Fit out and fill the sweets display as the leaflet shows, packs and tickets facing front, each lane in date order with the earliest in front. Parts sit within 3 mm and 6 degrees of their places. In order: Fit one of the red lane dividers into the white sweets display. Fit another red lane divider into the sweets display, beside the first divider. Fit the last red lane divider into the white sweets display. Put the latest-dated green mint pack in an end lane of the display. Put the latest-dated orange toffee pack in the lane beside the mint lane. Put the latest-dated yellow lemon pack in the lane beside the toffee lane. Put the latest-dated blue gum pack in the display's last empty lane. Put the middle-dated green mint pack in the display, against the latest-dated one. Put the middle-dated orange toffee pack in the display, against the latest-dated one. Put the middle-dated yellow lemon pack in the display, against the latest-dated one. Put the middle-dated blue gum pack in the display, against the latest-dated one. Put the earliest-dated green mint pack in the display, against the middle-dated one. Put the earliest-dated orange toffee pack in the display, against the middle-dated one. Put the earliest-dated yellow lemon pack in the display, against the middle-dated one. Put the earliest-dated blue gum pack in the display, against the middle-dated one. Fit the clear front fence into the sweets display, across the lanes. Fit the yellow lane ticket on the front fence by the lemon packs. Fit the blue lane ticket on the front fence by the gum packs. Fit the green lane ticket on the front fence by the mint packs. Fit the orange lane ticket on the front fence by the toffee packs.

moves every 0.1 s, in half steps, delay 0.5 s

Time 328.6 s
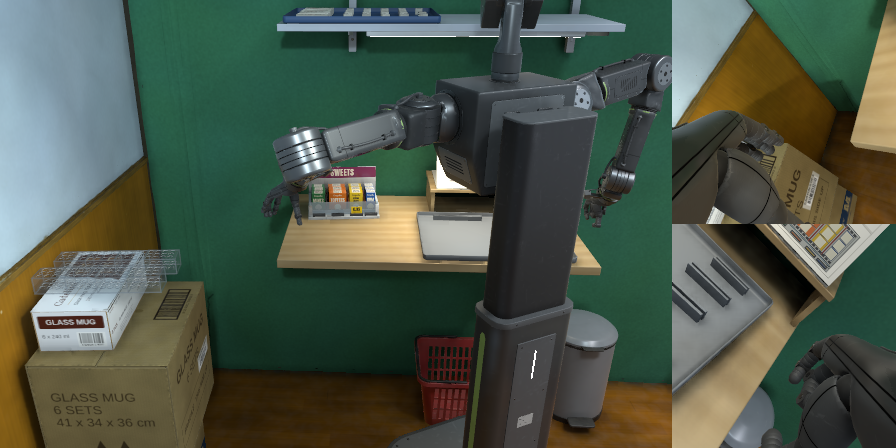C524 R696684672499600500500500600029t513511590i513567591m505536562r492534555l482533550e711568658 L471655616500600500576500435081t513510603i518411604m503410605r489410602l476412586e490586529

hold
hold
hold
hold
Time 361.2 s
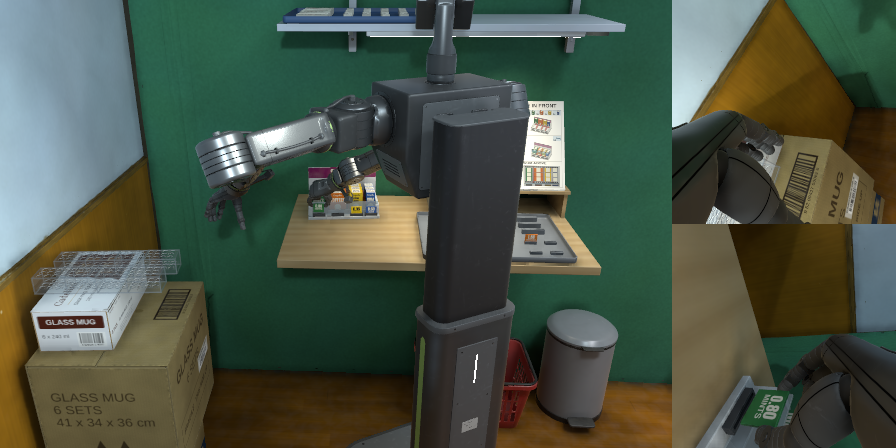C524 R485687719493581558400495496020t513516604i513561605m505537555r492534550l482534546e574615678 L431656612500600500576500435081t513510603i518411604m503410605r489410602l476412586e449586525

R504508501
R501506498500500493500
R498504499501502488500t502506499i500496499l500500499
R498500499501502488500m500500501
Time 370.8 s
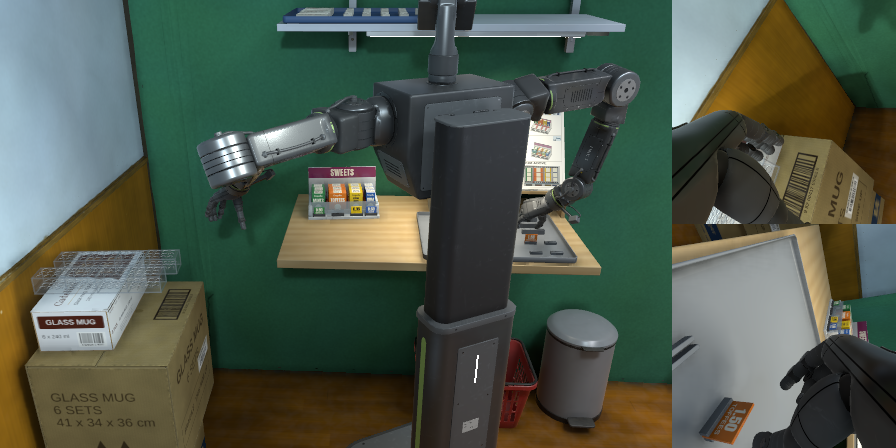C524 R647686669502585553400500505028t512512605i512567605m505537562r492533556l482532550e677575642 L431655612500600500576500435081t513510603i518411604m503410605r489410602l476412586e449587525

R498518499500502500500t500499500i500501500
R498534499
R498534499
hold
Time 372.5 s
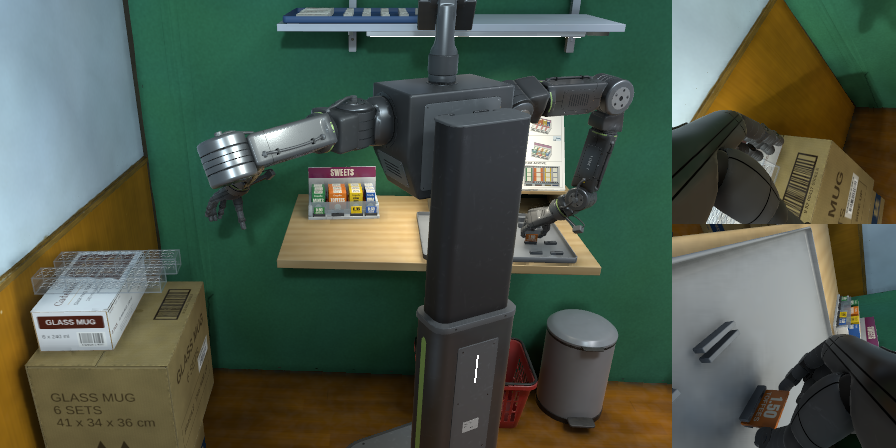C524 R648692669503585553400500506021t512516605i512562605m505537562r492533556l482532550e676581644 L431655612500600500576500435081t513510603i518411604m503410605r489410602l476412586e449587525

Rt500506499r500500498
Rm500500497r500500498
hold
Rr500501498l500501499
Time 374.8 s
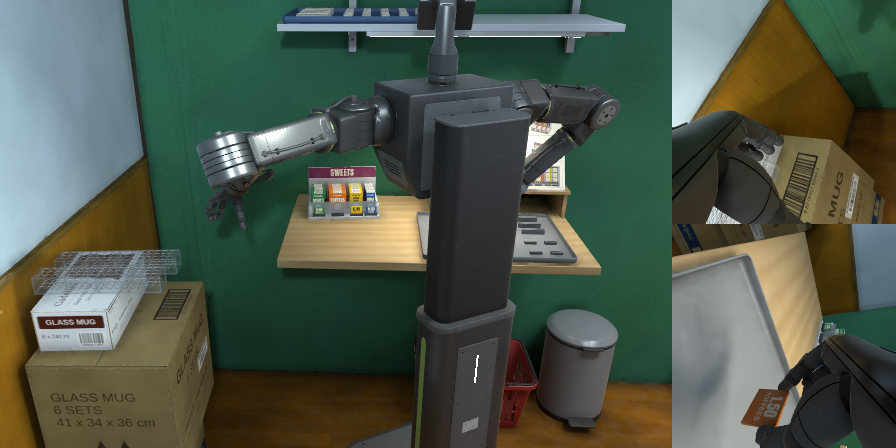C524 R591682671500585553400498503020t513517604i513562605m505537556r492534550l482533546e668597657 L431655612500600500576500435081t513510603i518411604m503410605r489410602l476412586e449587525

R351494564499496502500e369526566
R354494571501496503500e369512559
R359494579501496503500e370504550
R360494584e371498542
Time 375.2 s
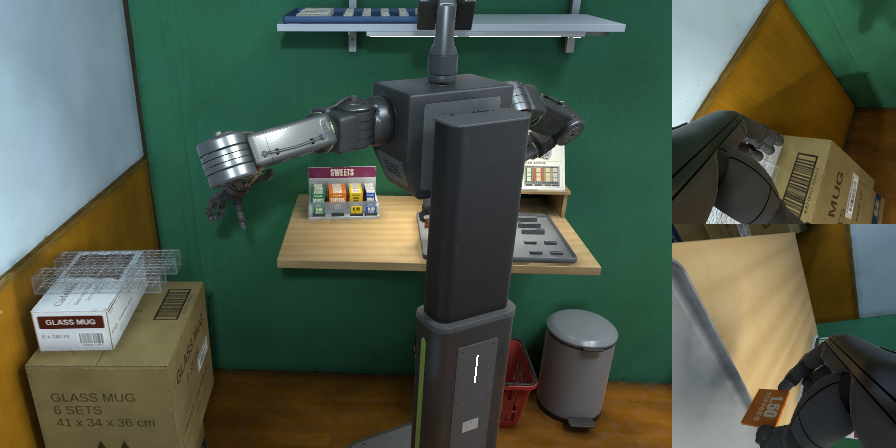C524 R565682677499585553400498502020t513517604i513562605m505537556r492534550l482533546e650610672 L431655612500600500576500435081t513510603i518411604m503410605r489410602l476412586e449587525

R362494588501496503500e371492534
R363494589e368488525
R367498591e367486515
R376504593501498503500e368486503
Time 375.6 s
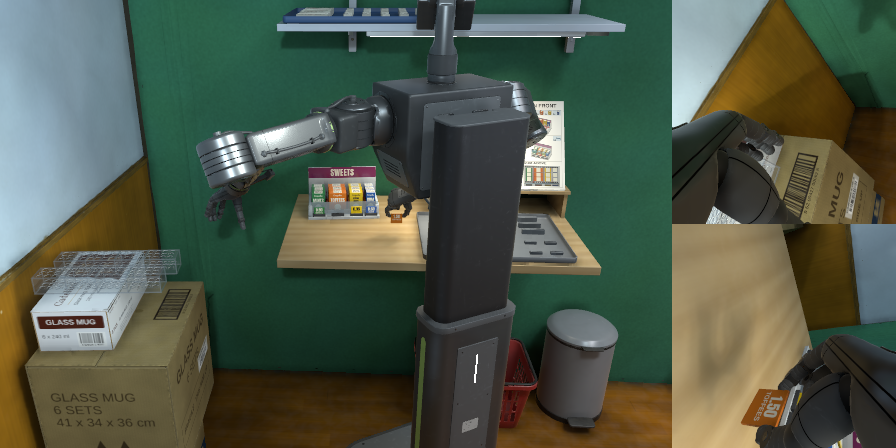C524 R541682688498585553400498499020t513517604i513562605m505537556r492534550l482533546e629613682 L431655612500600500576500435081t513510603i518411604m503410605r489410602l476412586e449586525

R404520590e387494492
R437530583e411502486
R470526559e446506488
Re474506492
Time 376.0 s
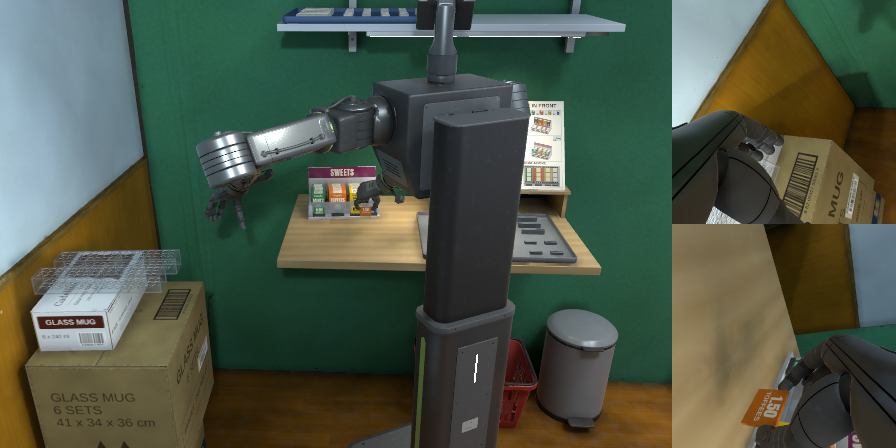C524 R518682703497585553400498498020t513517604i513562605m505537556r492534550l482533546e607612687 L431656612500600500576500435081t513510603i518411604m503410605r489410602l476412586e449587525

R503506514501500503500
hold
R504502501
hold
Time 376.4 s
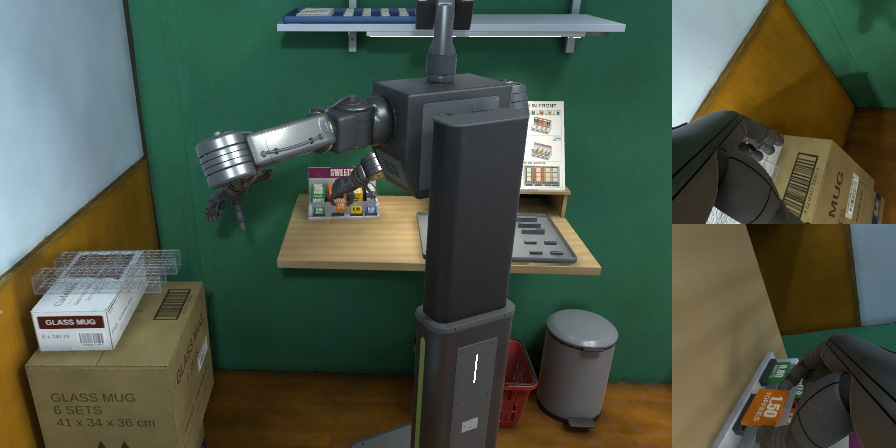C524 R502685717496585552400497497020t513517604i513562605m505537556r492534550l482533546e590611686 L431656612500600500576500435081t513510603i518411604m503410605r489410602l476412586e449587525

R502502501502498504500
R504504505503498507500
R506504506503498507500
R506506506502498504500
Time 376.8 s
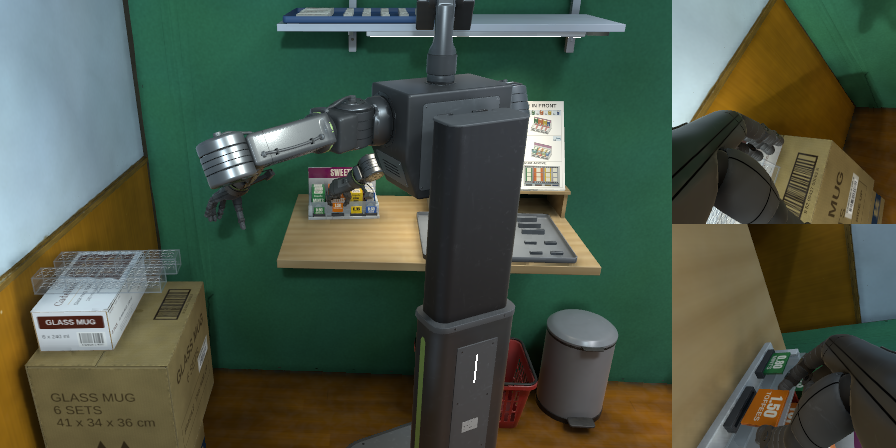C524 R501686720495585553400496497020t513517604i513562605m505537556r492534550l482533546e590611686 L431655612500600500576500435081t513510603i518411604m503410605r489410602l476412586e449587525

R503506502
R503506499
R503504499501500503500
R506504499
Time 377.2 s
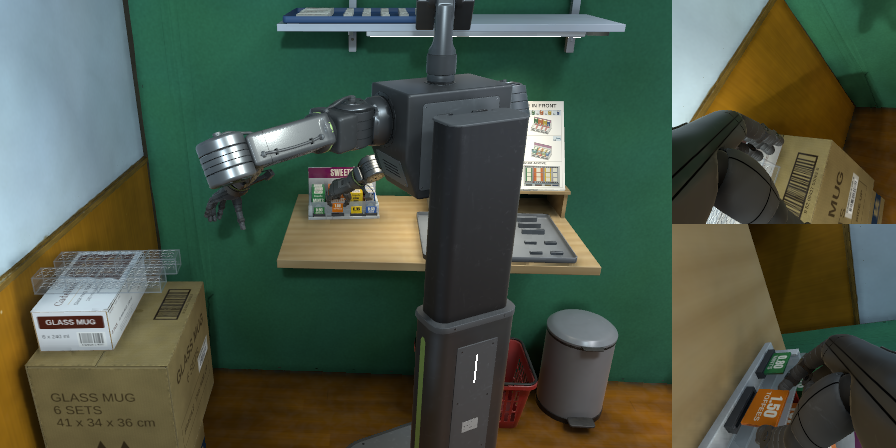C524 R501687720493584553400494496020t513517604i513562605m505537556r492534550l482533546e591613685 L431656612500600500576500435081t513510603i518411604m503410605r489410602l476412586e449587525

R504504498501500498500
R501506498499500490500
R498506499501500488500t502505499r499501499l500501499
R499502502499500490500
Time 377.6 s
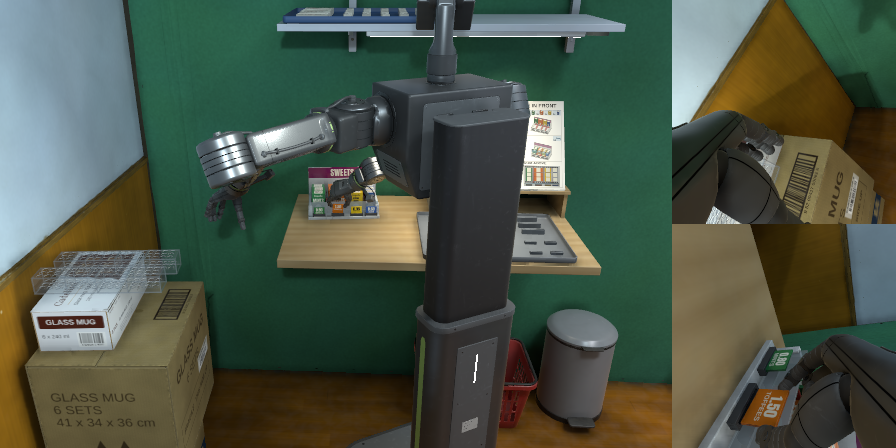C524 R501688721491584554400493495020t512517604i513562605m505537556r492534550l482533546e591614684 L431656612500600500576500435081t513510603i518411604m503410605r489410602l476412586e449587525

R500500500
hold
hold
hold
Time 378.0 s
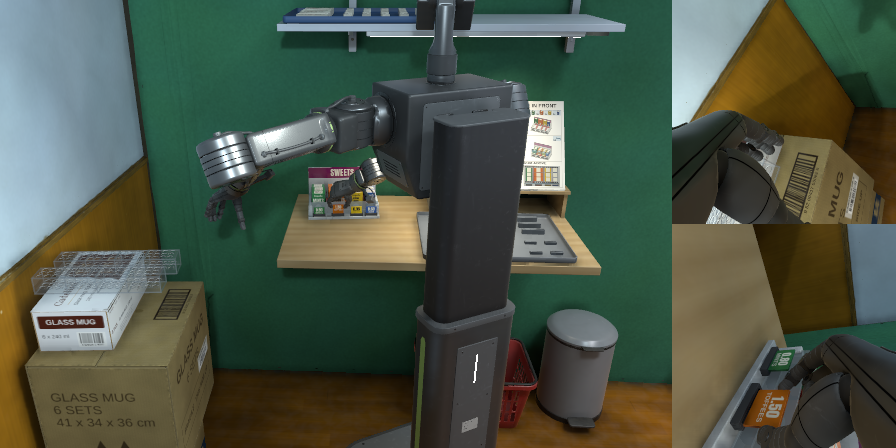C524 R501689721492584554400494495020t512517604i513562605m505537556r492534550l482533546e590614684 L431655612500600500576500435081t513510603i518411604m503410605r489410602l476412586e449587525

hold
hold
R507494497503500514500
R511486498505500525500
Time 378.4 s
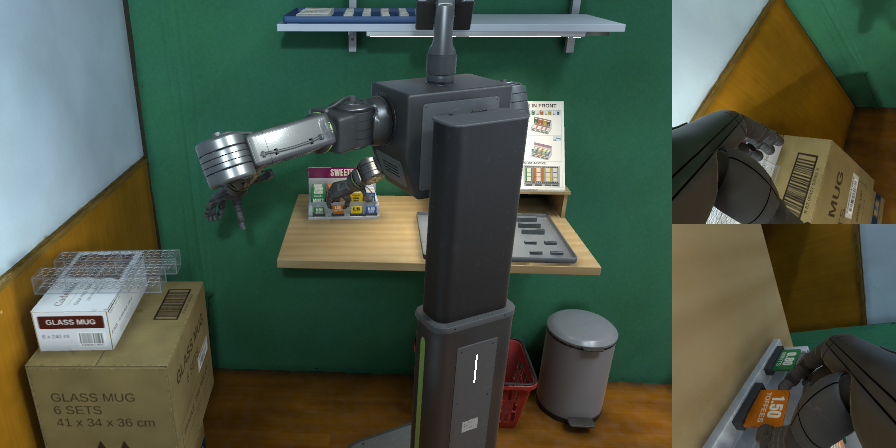C524 R501689721496584554400499495019t513518604i513561605m505537556r491535549l482534545e587612685 L431656612500600500576500435081t513510603i518411604m503410605r489410602l476412586e449587525

R513486499505500525500
R511490502
hold
hold
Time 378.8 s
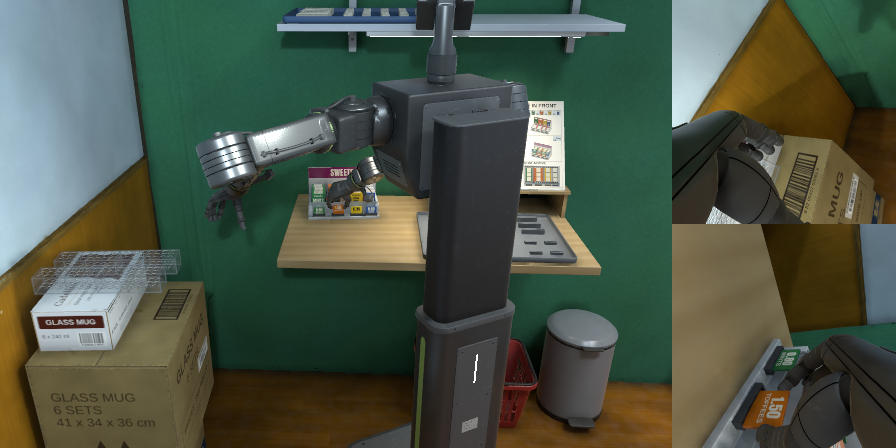C524 R501689721495584554400497495019t513517604i513561605m505537556r491535549l482535545e588613685 L431656612500600500576500435081t513510603i518411604m503410605r489410602l476412586e449587525

R501500498502500501500
hold
hold
hold
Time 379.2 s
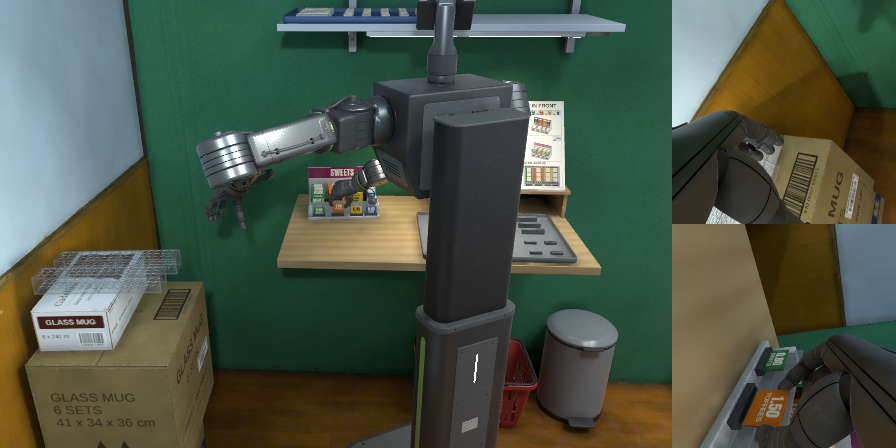C524 R502687721486582556401487495020t513517604i513561605m505537556r491535549l482535545e595618683 L431655612500600500576500435081t513510603i518411604m503410605r489410602l476412586e449587525

R501498498499498502500
R498498499
R498500499499498502500
R500504500499498502500
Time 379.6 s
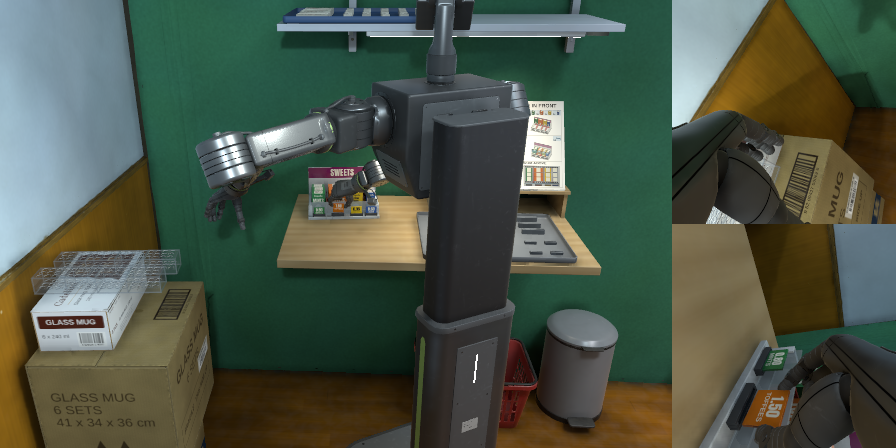C524 R502688721486582556401487495020t513517604i513561605m505537556r491535549l482535545e595619683 L431656612500600500576500435081t513510603i518411604m503410605r489410602l476412586e449587525

hold
R503504499
R506504499501500503500
R506504499
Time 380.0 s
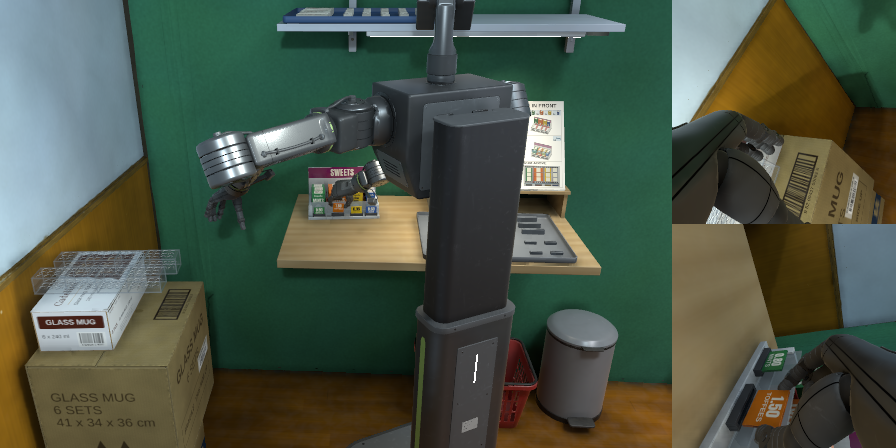C524 R501688721485582555401486494020t513517604i513561605m505537556r491535549l482535545e595619683 L431656612500600500576500435081t513510603i518411604m503410605r489410602l476412586e449587525

R501504498501500496500
R498506499501500488500
R498504499501500488500
hold
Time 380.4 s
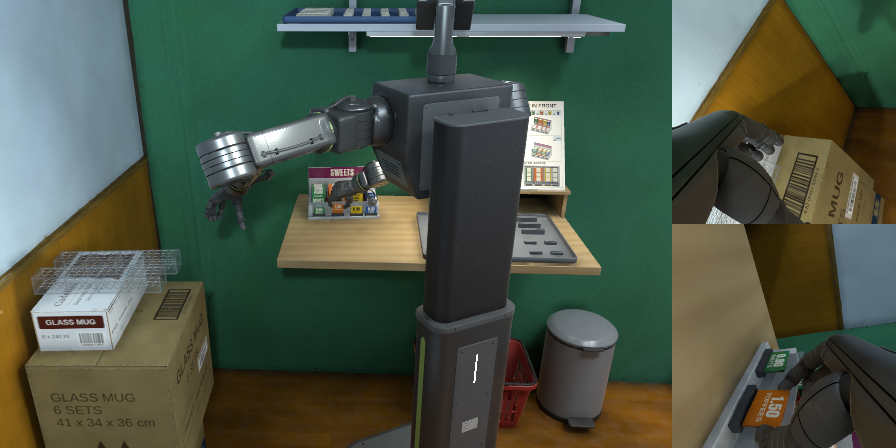C524 R501689721484582555401485493020t513517604i513561605m505537556r491535549l482535545e594619682 L431656612500600500576500435081t513510603i518411604m503410605r489410602l476412586e449587525

hold
hold
hold
hold
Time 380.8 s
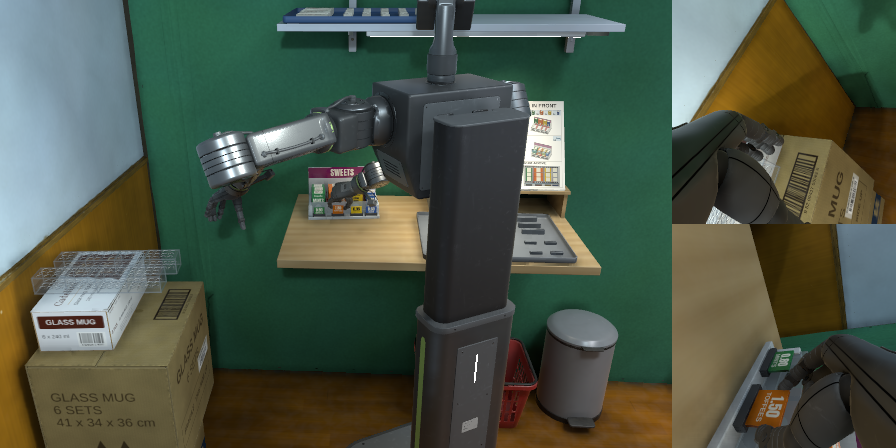C524 R501690721487582555401489493020t513517604i513561605m505537556r491535549l482535545e592618683 L431656612500600500576500435081t513510603i518411604m503410605r489410602l476412586e449587525

Rt499506500i500494499
R504498498
hold
hold
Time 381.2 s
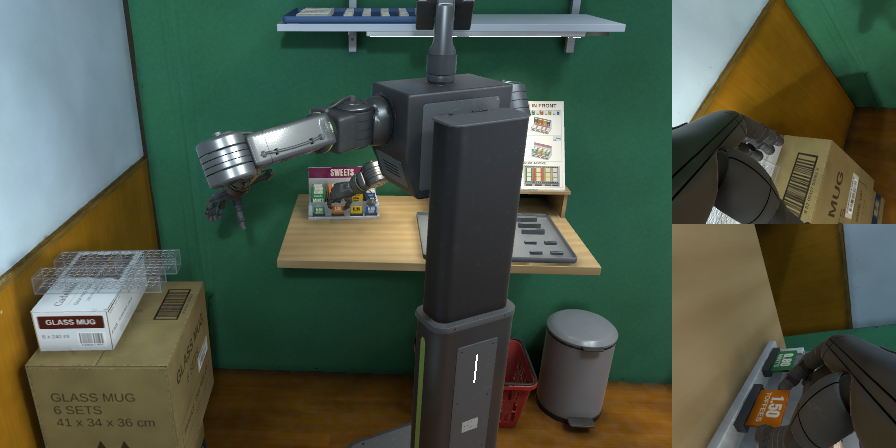C524 R501690721488582555401490493020t513517604i513561605m505537556r491535549l482535545e592617683 L431655612500600500576500435081t513510603i518411604m503410605r489410602l476412586e449587525

R503498499
hold
hold
R501504498505502496500
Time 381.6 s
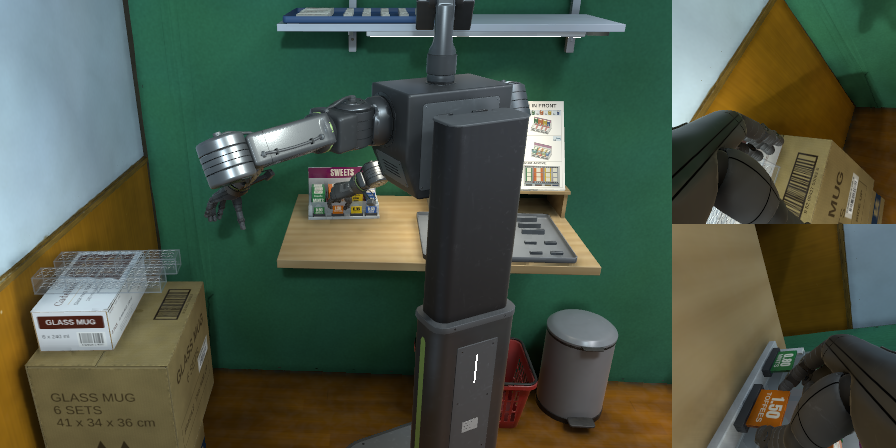C524 R501690721488582555401490493020t513517605i512561605m505537556r491535549l482535545e592617683 L431656612500600500576500435081t513510603i518411604m503410605r489410602l476412586e449587525

R501508498509502494500
R501508498
R501504498507502497500
hold
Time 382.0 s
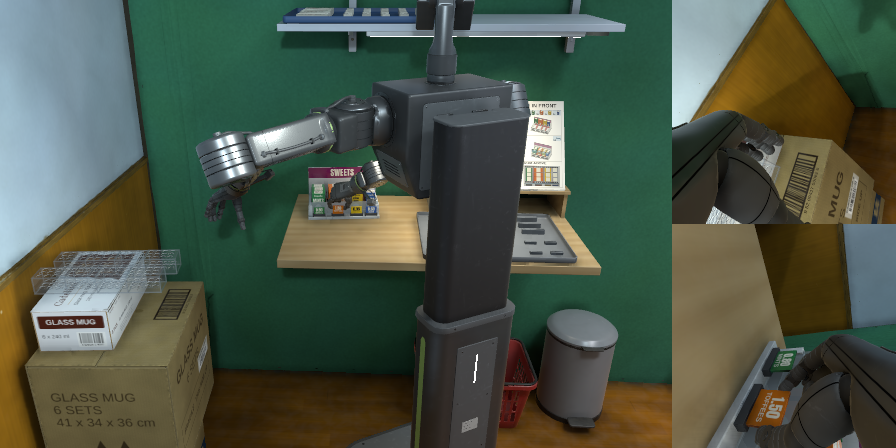C524 R501690721488582555401490493020t513517605i512561605m505537556r491535549l482535545e592617683 L431656612500600500576500435081t513510603i518411604m503410605r489410602l476412586e449587525

hold
hold
hold
Rt500503500i501497500
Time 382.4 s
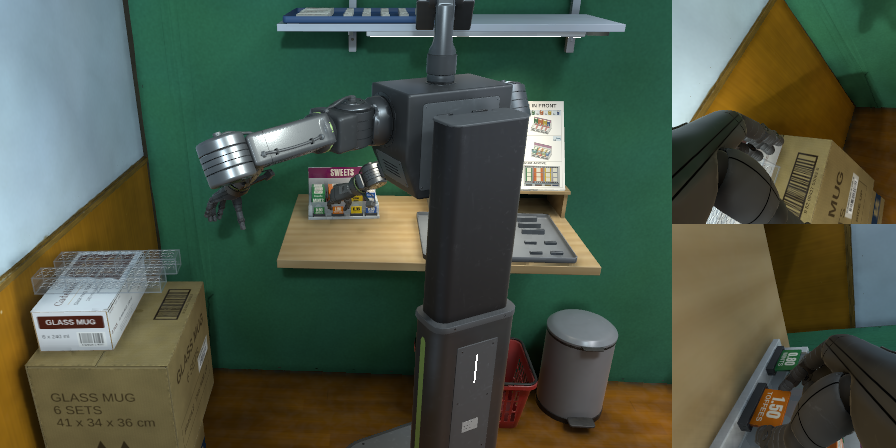C524 R501691721491581559400494494020t513517605i512561605m505537556r491535549l482535545e591619682 L431656612500600500576500435081t513510603i518411604m503410605r489410602l476412586e449587525

Rt500501500i500500501
Rt500499500i500501500
R503500499t500498500i500501500
Rt500497500i500502499
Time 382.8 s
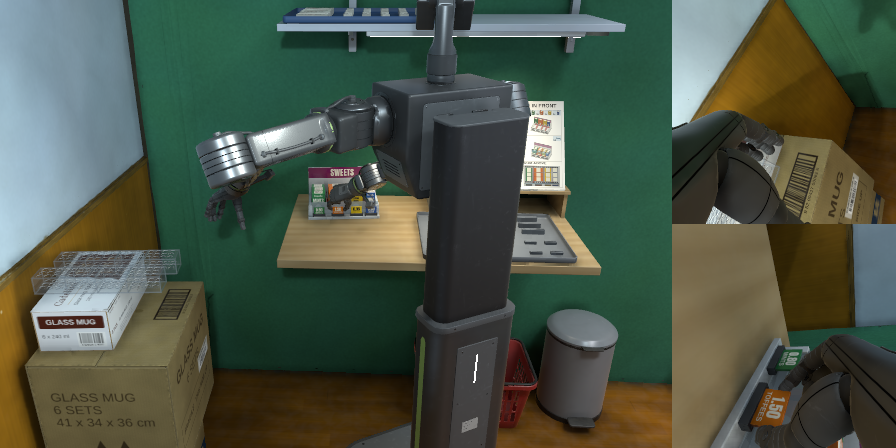C524 R501691721492580559400494494020t513517605i512561605m505537556r491535549l482535545e591619682 L431656612500600500576500435081t513510603i518411604m503410605r489410602l476412586e449587525

Rt500497500i500503500
Rt500496500i500504500
Ri500502500
hold
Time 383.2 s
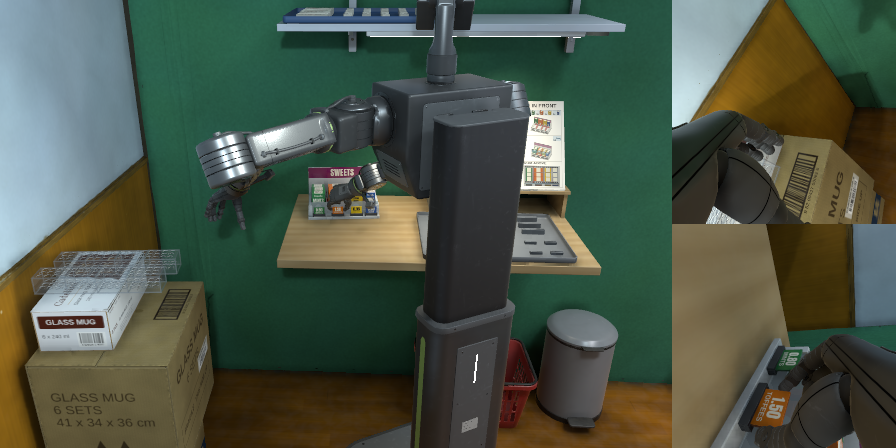C524 R501691721492580559400494494022t513516605i512563605m505537556r491535549l482535545e591619682 L431656612500600500576500435081t513510603i518411604m503410605r489410602l476412586e449587525

hold
hold
hold
R504492498
R502480497
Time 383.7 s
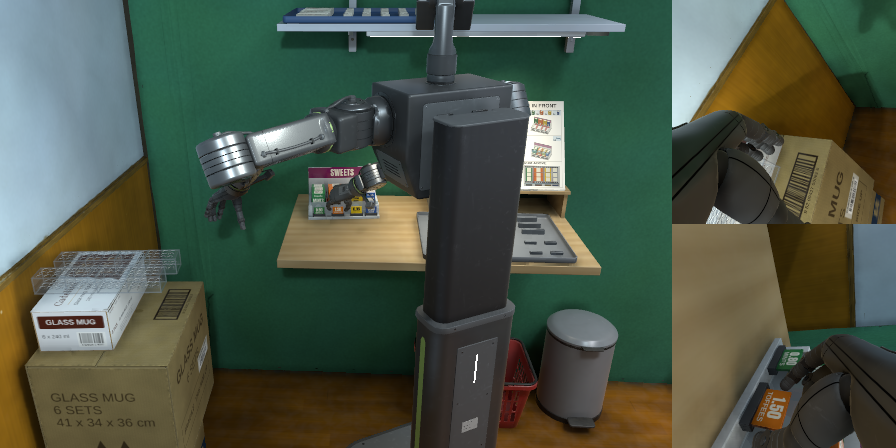C524 R501691721492580559400494494028t513511605i512566605m505537556r491535549l482535545e591619682 L431656612500600500576500435081t513510603i518411604m503410605r489410602l476412586e449587525

R503462495m500500502r500500502l500500501e508468517
R504444491m500500504r500498503
R507426486497502501500i500501500m500500505l501498503
R513410480496506499500t500501499m500500504r500499503l501498503
R527408482490524501500m500500503l500499503
R542414487483546501500r500500502l500500502
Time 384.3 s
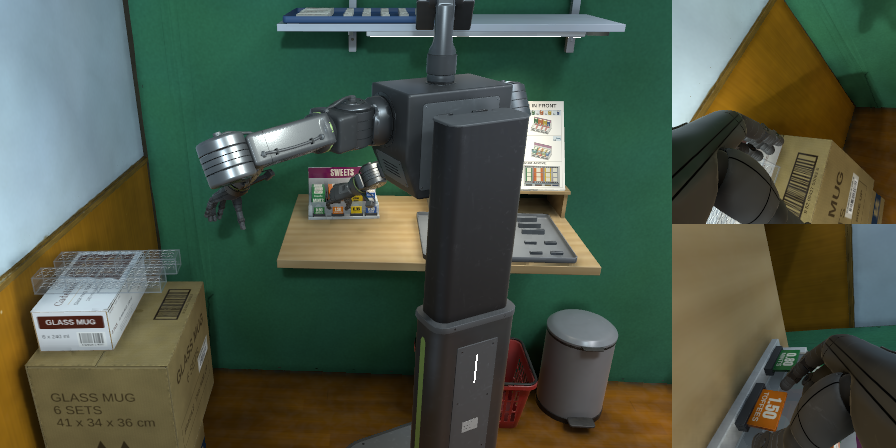C524 R501690721492580559400494494028t513511605i512566605m505537556r491535549l482535545e591619682 L431656612500600500576500435081t513510603i518411604m503410605r489410602l476412586e449587525

R557428497476568501500e527472513
R567440504472578503500r500500501l501500501e525480509
R569454505471580504500r500501501e523488506
R564464504473574508500l500500501e521496502
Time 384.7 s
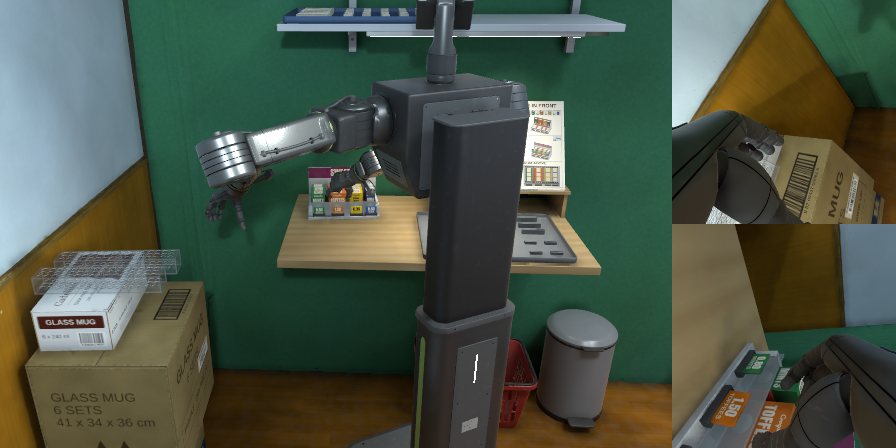C524 R503676718494581558400493499028t513512604i512567605m505537561r491533553l482533548e596609688 L431656612500600500576500435081t513510603i518411604m503410605r489410602l476412586e449586525

R550474504481558507500
R532486502488536504500
hold
hold
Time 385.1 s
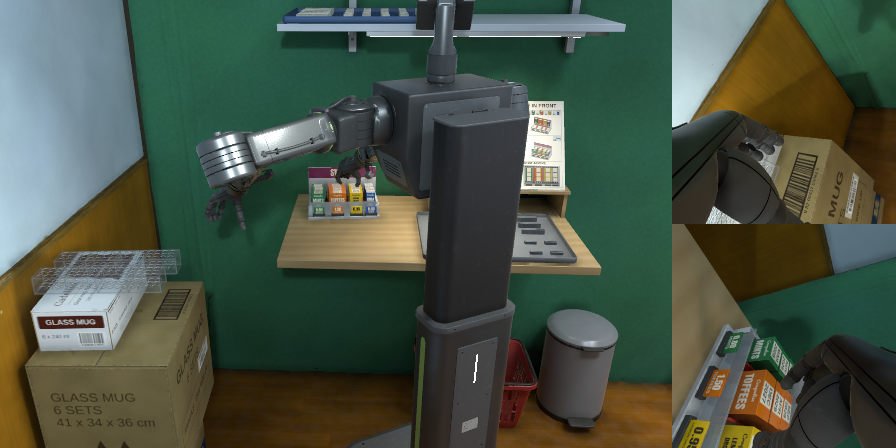C524 R513666718513589544408494538028t513512604i512567605m505537562r491533555l482533550e601605689 L431656612500600500576500435081t513510603i518411604m503410605r489410602l476412586e449587525

hold
hold
R502504501507484497500t500505500i500495500
R499510502514466493500t500511500i500489500
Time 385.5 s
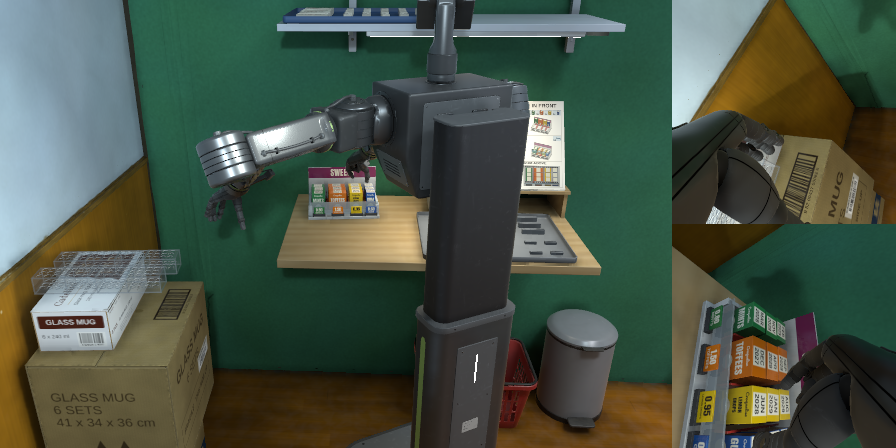C524 R519663718519593532420496560028t513512604i512567605m505537562r491534555l482533550e603605689 L431656612500600500576500435081t513510603i518411604m503410605r489410602l476412586e449586525

R498518503524448489500t500512500i500488500
R498526503531436489500t500507500
R498534503534428492500i501496499m500500499r500500499l501500499e526500501
R499544504535426494500t500499500i500499500m499500500r500499500l501500500e528508497
R500560507531434497500t500502500i500498500e519518493
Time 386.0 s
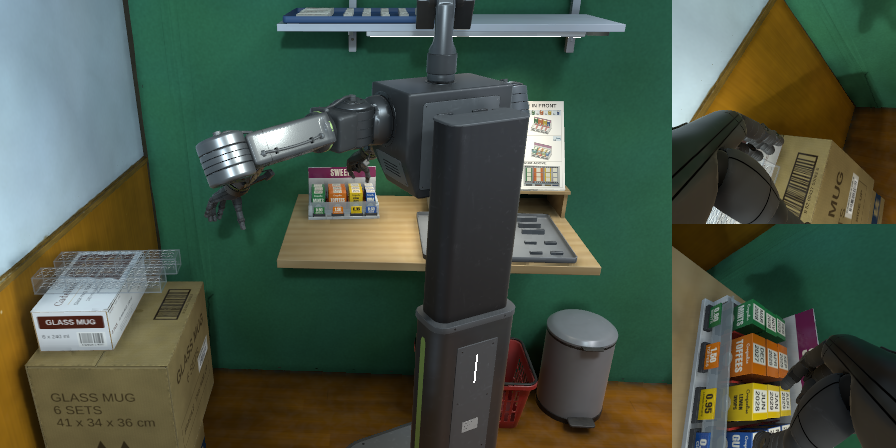C524 R519663718519592534418496557025t513514604i512565605m505537562r491534555l482533550e604605689 L431656612500600500576500435081t513510603i518411604m503410605r489410602l476412586e449586525

R502576508524448499500t500501500i500500501m500500501r500500501
R503584507516466501500t501505499i501495499m500500498r500501498l500500498
R503580507t500502500i500499500m500500501r500501500l499500500
R504556505t500503499i500496499m500500499l500500499
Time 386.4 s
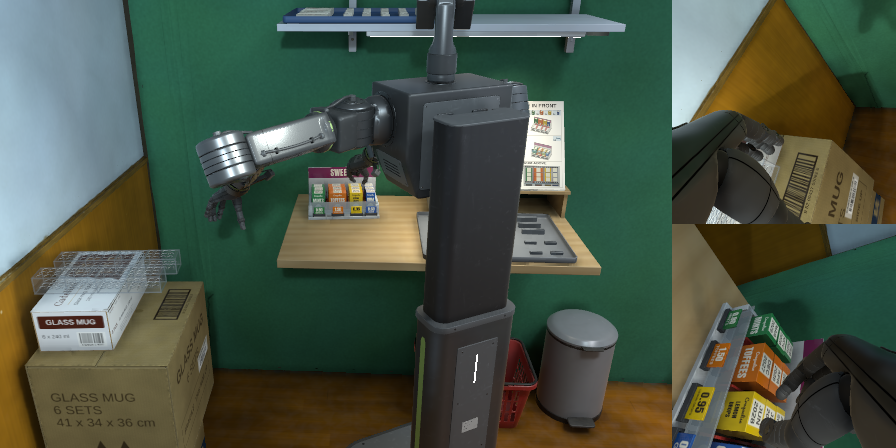C524 R518667719509584554403494524010t513523604i513555605m505537562r491534555l482533550e608606689 L431656612500600500576500435081t513510603i518411604m503410605r489410602l476412586e449587525

Rt499499501i499501501m500500501r500500501l500500501
R503510499t500501500i500498500
R503502499500500500500t500504499i500496499m500500498r500500498l500500499
R503500499t500500501i500501500m500500501r500499500l501500500
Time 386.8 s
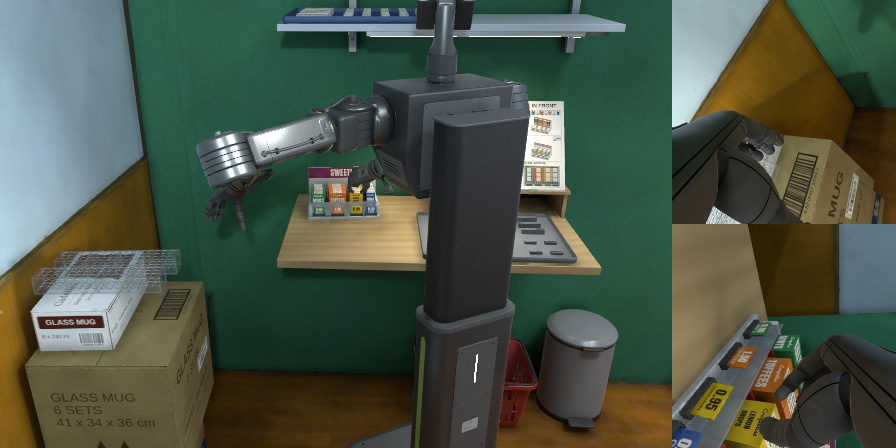C524 R517677721494576565400494497009t513524604i513554605m505536562r492534555l482533550e609610688 L431655612500600500576500435081t513510603i518411604m503410605r489410602l476412586e449586525

Rt500499501r500500501
R501502498r500500501l500500501
R503508499
R503514499t500498500
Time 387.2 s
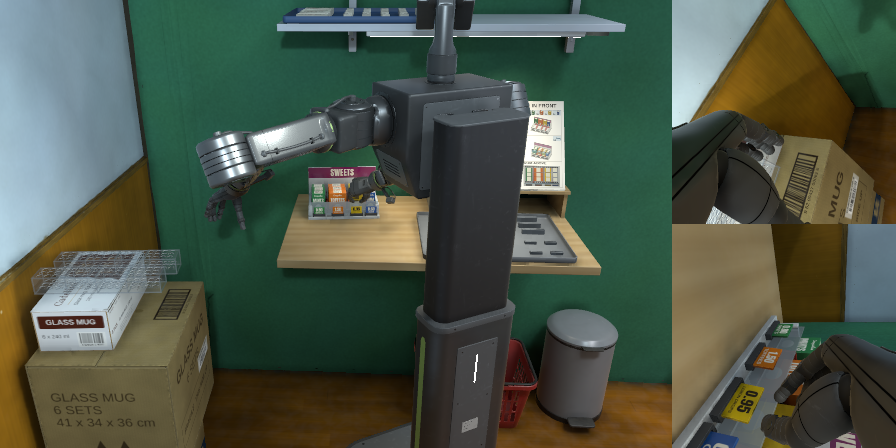C524 R517685722492575566400494494006t513526604i513552605m505536562r492534555l482533550e608615685 L431656612500600500576500435081t513510603i518411604m503410605r489410602l476412586e449586525

R502518501t501497500
R502518501
Rt500499500
R503502495
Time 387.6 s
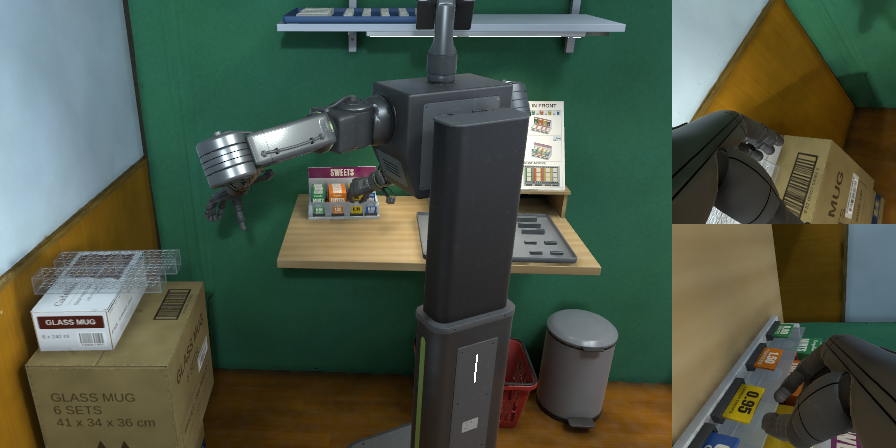C524 R517685722492575566400494494005t512527604i513553605m505536563r492534555l482533550e608615685 L431656612500600500576500435081t513510603i518411604m503410605r489410602l476412586e449586525

R503500495
R503498495
R502494497
R501486498
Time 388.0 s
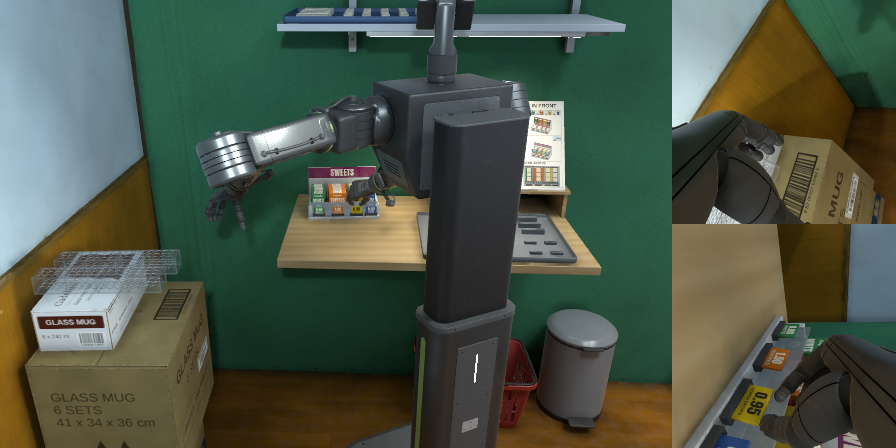C524 R517687722492575566400494494007t513525604i513553605m505536563r492534555l482533550e607617684 L431656612500600500576500435081t513510603i518411604m503410605r489410602l476412586e449586525

R503478499t501500501
R503476499
hold
hold
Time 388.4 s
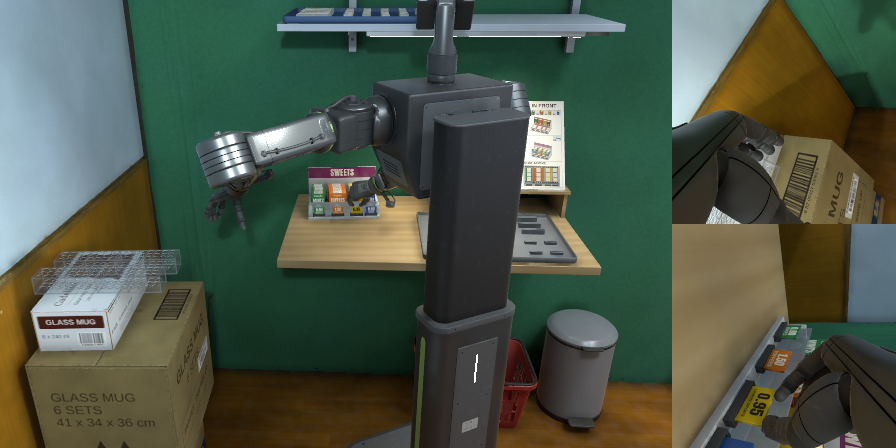C524 R517687721492575566400494494007t512525604i513553605m505536563r492534555l482533550e607617684 L431656612500600500576500435081t513510603i518411604m503410605r489410602l476412586e449586525

R503496499t500500499
hold
hold
R469492496
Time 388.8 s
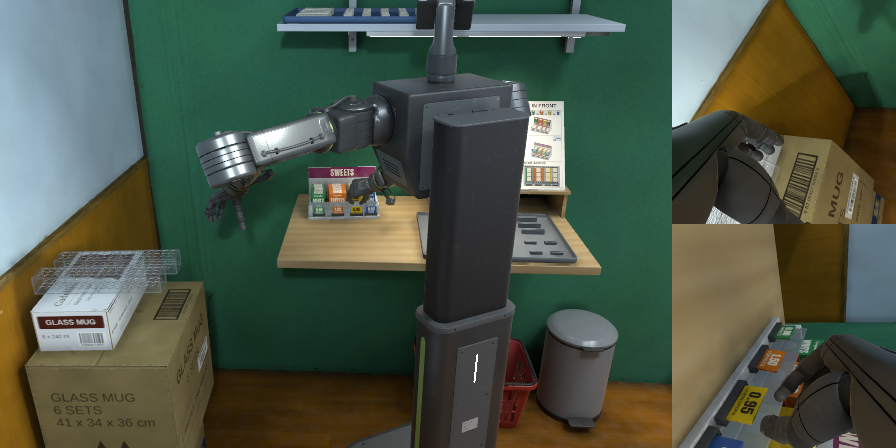C524 R517684721492575566400494494007t513525605i513553605m505536563r492534555l482533550e608615685 L431656612500600500576500435081t513510603i518411604m503410605r489410602l476412586e449586525

R434488494
R413496497
R416508499e408504489
R441510499
R469506499
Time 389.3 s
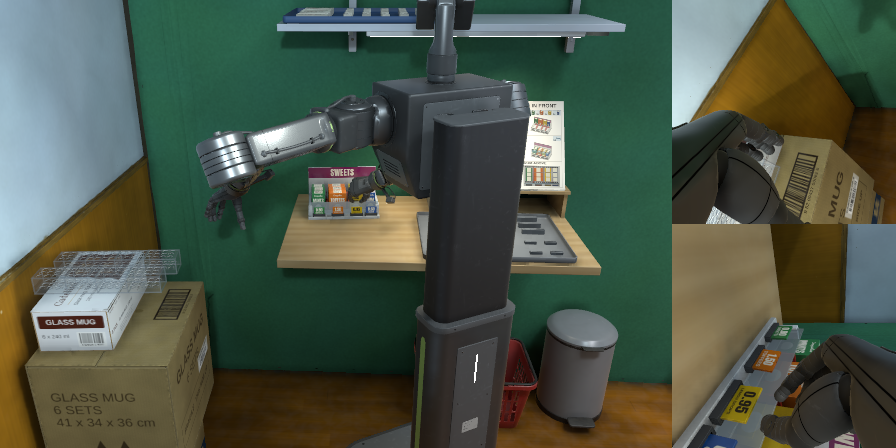C524 R517684721492575566400494494007t513525604i513553605m505536563r492534555l482533550e607615685 L431656612500600500576500435081t513510603i518411604m503410605r489410602l476412586e449586525

hold
hold
hold
hold
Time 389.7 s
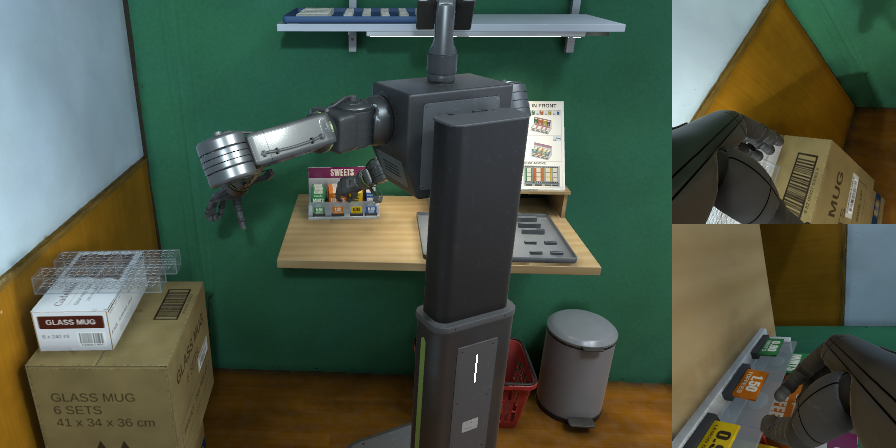C524 R504684721492575565400494494007t513525604i513553605m505536563r492534555l482533550e594615684 L431656612500600500576500435081t513510603i518411604m503410605r489410602l476412586e449586525

R501506498
R501512498
R503516499
R503514499
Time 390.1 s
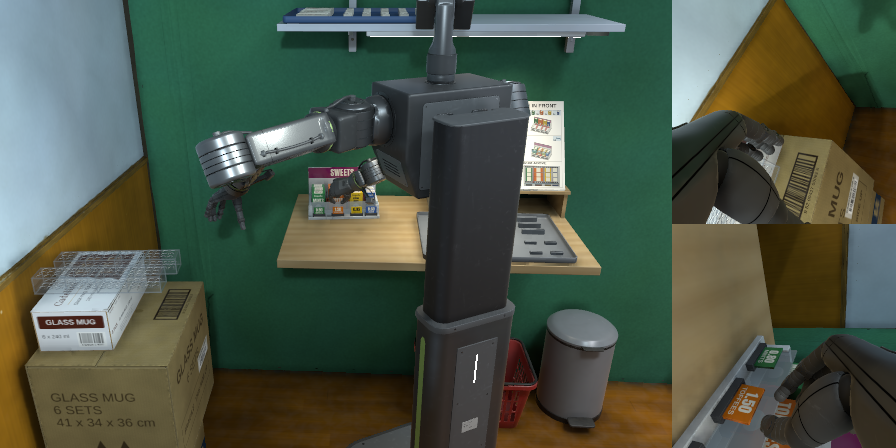C524 R501685721492575565400494494007t513525604i513553605m505536563r492534555l482533550e592616684 L431655612500600500576500435081t513510603i518411604m503410605r489410602l476412586e449586525

R504510498
R502504497
hold
R502500497t501500501
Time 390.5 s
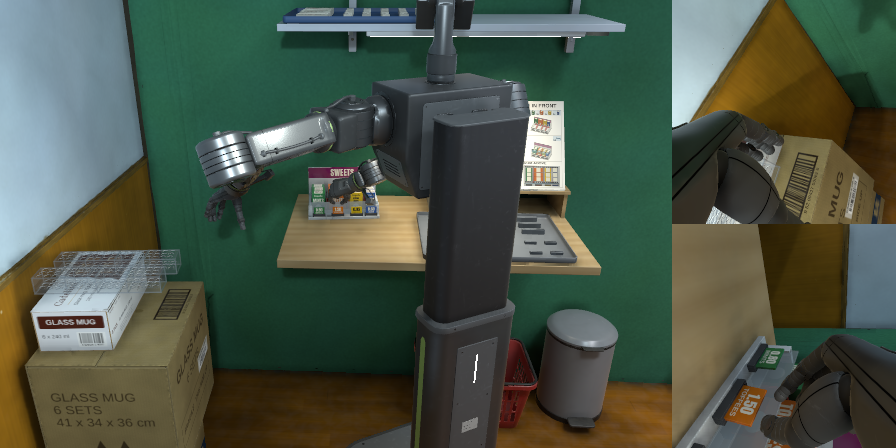C524 R501686721492575566400494494007t513525604i513553605m505536563r492534555l482533550e592617683 L431656612500600500576500435081t513510603i518411604m503410605r489410602l476412586e449586525

R502496497
R504490498
R504482498
R503476499
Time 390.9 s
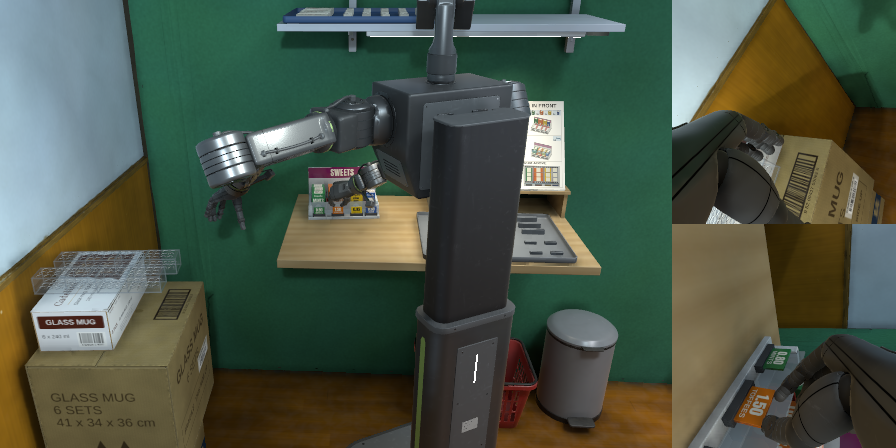C524 R501687721492575566400494494007t512526604i513553605m505536563r492534555l482533550e592618683 L431655612500600500576500435081t513510603i518411604m503410605r489410602l476412586e449586525

R503478499
hold
hold
hold
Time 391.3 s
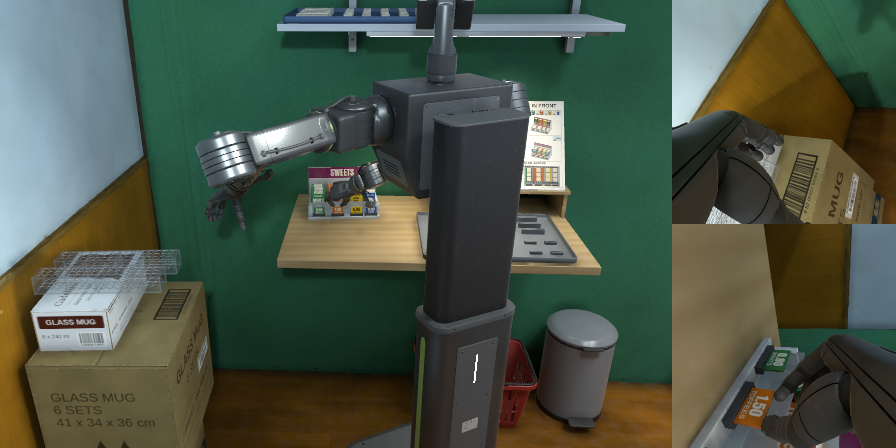C524 R501687720492575566400494494007t512525605i513553605m505536563r492534555l482533550e592617683 L431656612500600500576500435081t513510603i518411604m503410605r489410602l476412586e449586525

hold
R502484497
R503468492
R511442488
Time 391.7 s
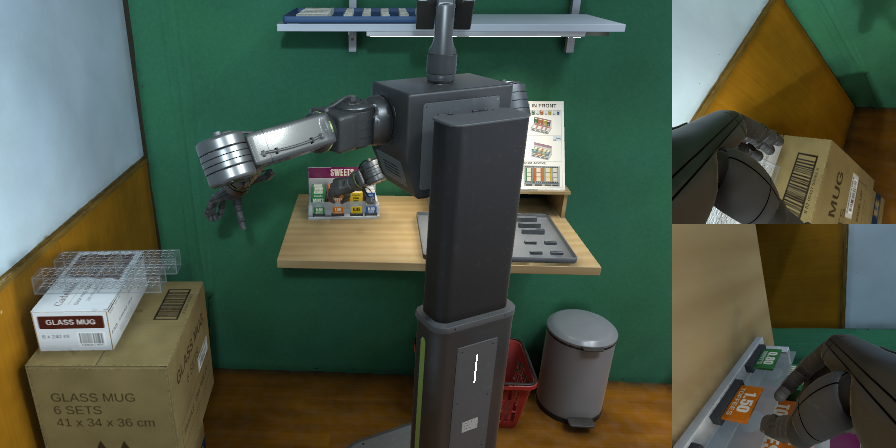C524 R501684720492575566400494494007t513526605i513553605m505536563r492534555l482533550e593615684 L431656612500600500576500435081t513510603i518411604m503410605r489410602l476412586e449586525

R526424486
R555420486
R586428490e592444525
R611442495
R622454497
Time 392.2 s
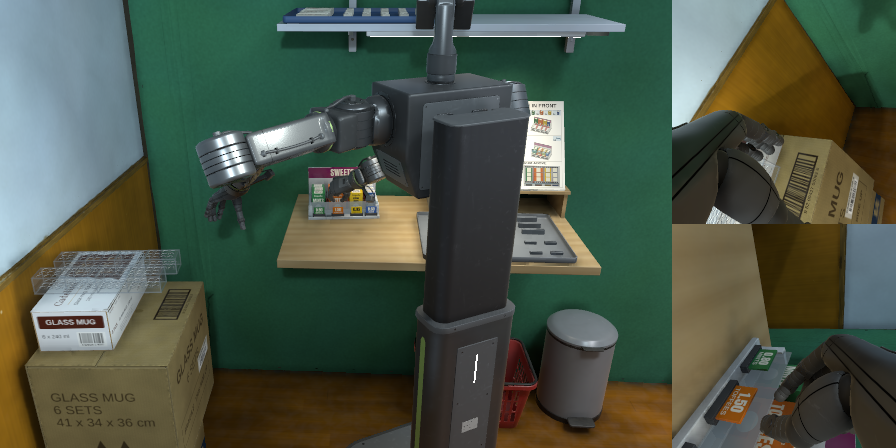C524 R501681720492575566400494494007t513526605i513553605m505536563r492534555l482533550e594613686 L431656612500600500576500435081t513510603i518411604m503410605r489410602l476412586e449586525

R620466501
R607474499
R573484498
R542492499
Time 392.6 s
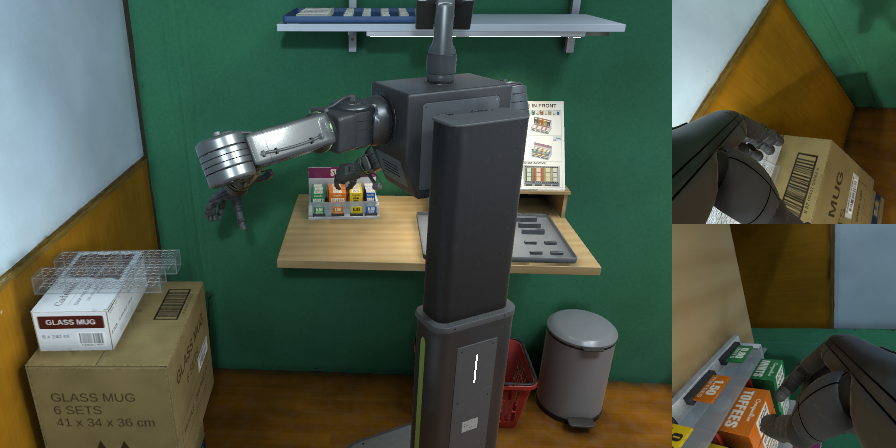C524 R510669718492575566400494494007t513526605i513553605m505536563r492534555l482533550e608605690 L431656612500600500576500435081t513510603i518411604m503410605r489410602l476412586e449587525

hold
hold
hold
hold
